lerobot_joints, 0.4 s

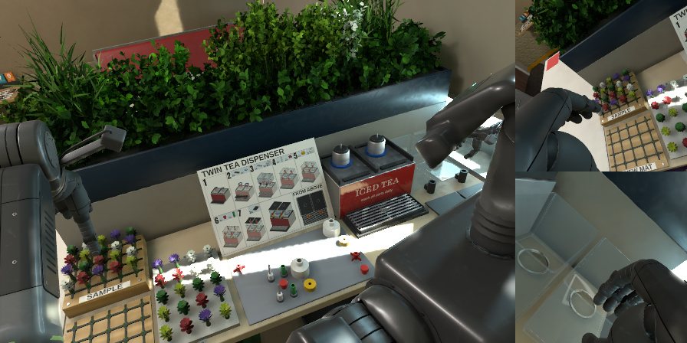R joints 50 79 -70 43 152 -37 -70, 446 -726 923, 27 -1 -96, 96 -4 27, 34, tips 15 22 124, 21 71 125, 4 71 125, -12 72 122, -28 74 109. L joints 9 113 22 94 110 -81 12, 376 461 1314, 0 0 -100, -100 0 0, 96, tips 15 12 123, 21 -106 124, 4 -106 125, -13 -107 122, -28 -104 102. Torso joints 344. Base. Camera -143 393 1670, 74 -36 -56, -51 -85 -13
{"right_j1.pos": 50.4, "right_j2.pos": 78.9, "right_j3.pos": -70.4, "right_j4.pos": 43.3, "right_j5.pos": 152.4, "right_j6.pos": -36.7, "right_j7.pos": -70.2, "right_grip.pos": 36, "right_thumb_x.pos": 15.2, "right_thumb_y.pos": 22.3, "right_thumb_z.pos": 124.0, "right_index_x.pos": 20.6, "right_index_y.pos": 71.5, "right_index_z.pos": 125.4, "right_middle_x.pos": 4.1, "right_middle_y.pos": 71.3, "right_middle_z.pos": 125.3, "right_ring_x.pos": -12.5, "right_ring_y.pos": 71.8, "right_ring_z.pos": 121.8, "right_little_x.pos": -27.6, "right_little_y.pos": 73.5, "right_little_z.pos": 109.2, "left_j1.pos": 9.4, "left_j2.pos": 113.2, "left_j3.pos": 22.0, "left_j4.pos": 93.5, "left_j5.pos": 110.1, "left_j6.pos": -81.0, "left_j7.pos": 11.9, "left_grip.pos": 100, "left_thumb_x.pos": 15.0, "left_thumb_y.pos": 12.0, "left_thumb_z.pos": 123.1, "left_index_x.pos": 21.1, "left_index_y.pos": -105.6, "left_index_z.pos": 124.2, "left_middle_x.pos": 4.0, "left_middle_y.pos": -106.2, "left_middle_z.pos": 125.3, "left_ring_x.pos": -12.6, "left_ring_y.pos": -106.9, "left_ring_z.pos": 121.5, "left_little_x.pos": -28.1, "left_little_y.pos": -104.4, "left_little_z.pos": 102.2, "t1.pos": 344.1, "forward.pos": 0.0, "left.pos": 0.0, "turn_left.pos": 0.0}

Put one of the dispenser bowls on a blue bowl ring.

{"right_j1.pos": 42.4, "right_j2.pos": 74.0, "right_j3.pos": -61.9, "right_j4.pos": 37.4, "right_j5.pos": 153.6, "right_j6.pos": -37.6, "right_j7.pos": -75.5, "right_grip.pos": 36, "right_thumb_x.pos": 15.4, "right_thumb_y.pos": 22.2, "right_thumb_z.pos": 124.0, "right_index_x.pos": 20.6, "right_index_y.pos": 71.5, "right_index_z.pos": 125.3, "right_middle_x.pos": 3.9, "right_middle_y.pos": 71.8, "right_middle_z.pos": 125.3, "right_ring_x.pos": -12.5, "right_ring_y.pos": 71.7, "right_ring_z.pos": 121.9, "right_little_x.pos": -27.5, "right_little_y.pos": 73.4, "right_little_z.pos": 109.2, "left_j1.pos": 9.4, "left_j2.pos": 113.3, "left_j3.pos": 22.1, "left_j4.pos": 93.5, "left_j5.pos": 110.1, "left_j6.pos": -81.0, "left_j7.pos": 11.9, "left_grip.pos": 100, "left_thumb_x.pos": 15.0, "left_thumb_y.pos": 12.0, "left_thumb_z.pos": 123.1, "left_index_x.pos": 21.1, "left_index_y.pos": -105.6, "left_index_z.pos": 124.2, "left_middle_x.pos": 4.0, "left_middle_y.pos": -106.2, "left_middle_z.pos": 125.3, "left_ring_x.pos": -12.6, "left_ring_y.pos": -106.9, "left_ring_z.pos": 121.5, "left_little_x.pos": -28.1, "left_little_y.pos": -104.4, "left_little_z.pos": 102.2, "t1.pos": 343.6, "forward.pos": -0.1, "left.pos": 0.0, "turn_left.pos": 0.0}
